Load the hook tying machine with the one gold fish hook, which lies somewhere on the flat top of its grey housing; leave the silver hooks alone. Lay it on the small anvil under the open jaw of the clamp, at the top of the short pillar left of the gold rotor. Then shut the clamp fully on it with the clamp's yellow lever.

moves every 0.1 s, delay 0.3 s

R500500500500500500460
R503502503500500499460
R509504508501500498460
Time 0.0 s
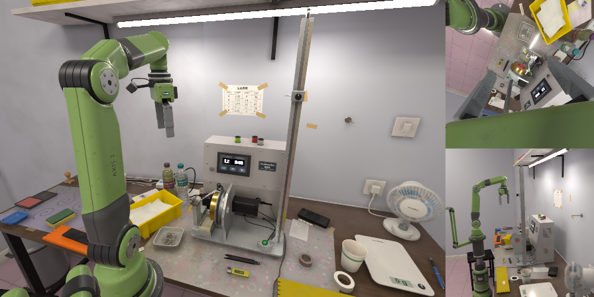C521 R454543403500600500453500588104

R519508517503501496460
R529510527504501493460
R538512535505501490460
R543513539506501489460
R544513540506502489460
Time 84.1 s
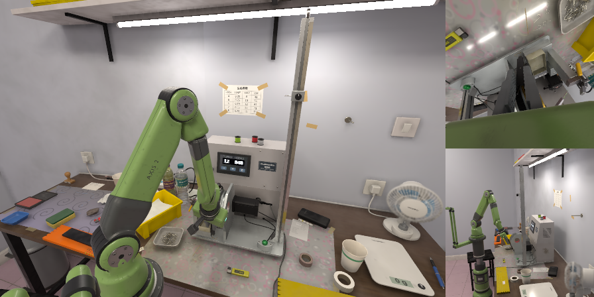C521 R489635397501591543410482539016

R503500499
R505501499501501499500
R505501499500501498500
R505500498
R506500498499500498500
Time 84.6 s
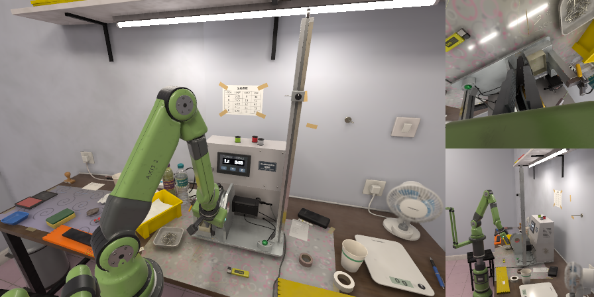C521 R490635397502591542410483540016

R504501499501500498500
R503502501503500498500
R502502501503500499500
R502502501503500499500
R502502502503500499500
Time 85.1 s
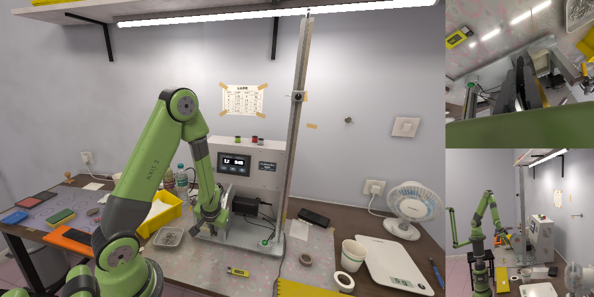C521 R492635396504590544409485540016

R501502502503500499500
R502502502503500499500
R502501502503500500500
R502502502503499500500
R502502503503499500500
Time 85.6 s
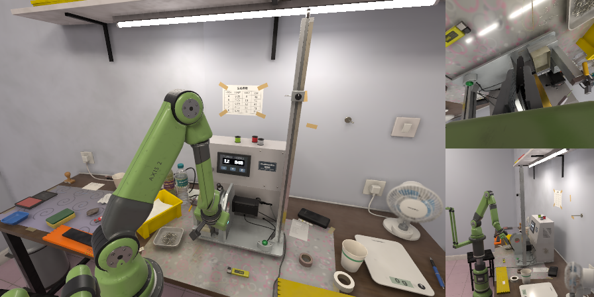C521 R493636397506587548409484538016

R501502502503500501500
R501501501503500501500
R500501500501500501500
R498500499
R496499500498500501500
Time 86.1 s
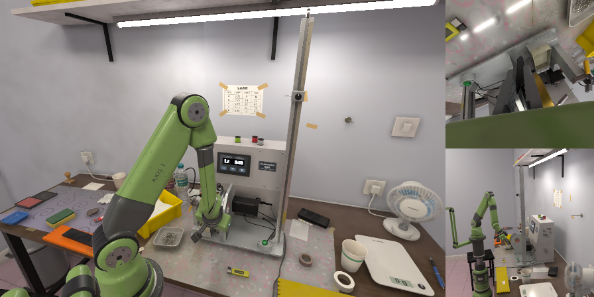C521 R493637398504585553409482537016

R495499502497500501500
R495499503497500501500
R494499503497500501500
R495499502497500502500
R497499500
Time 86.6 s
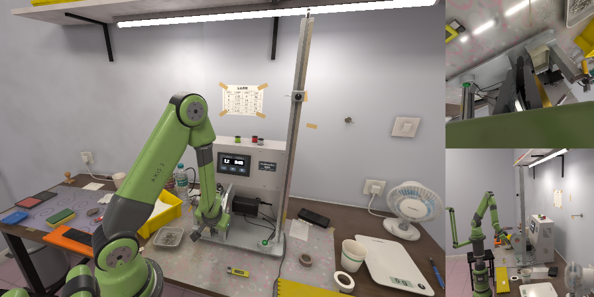C521 R492636398504586550409482538016

R498499498498500501500
R499499498497500501500
R499499498497500500500
R499499498498500500500
R499499498498500500500
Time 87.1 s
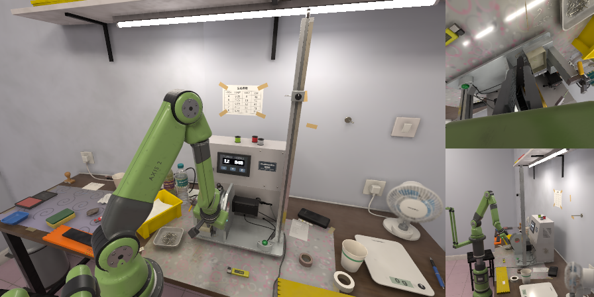C521 R490636398501589546410481539016

R499499498497500500500
R500499498
R500499497498500500500
R500499498497500500500
R501499498497500501500
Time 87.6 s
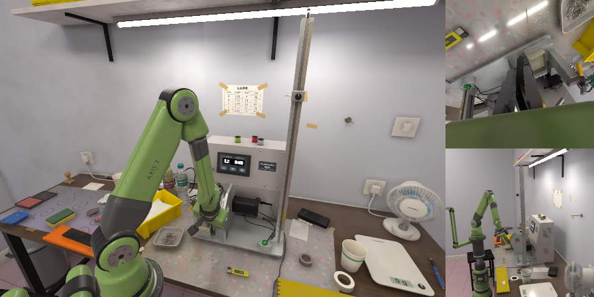C521 R490635397502590543410483539016

R502499498497500501500
R502499498497500501500
R501499499497500500500
R501499499498500500500
R501500499
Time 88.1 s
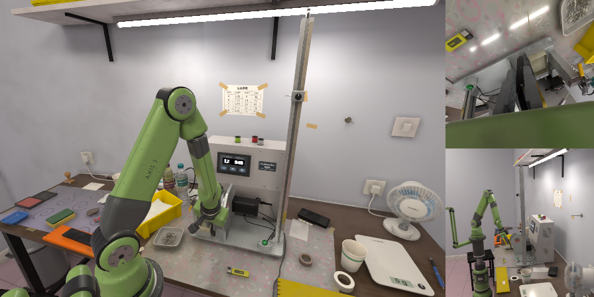C521 R490635396500592538410484540016

hold
hold
R500500500
hold
hold
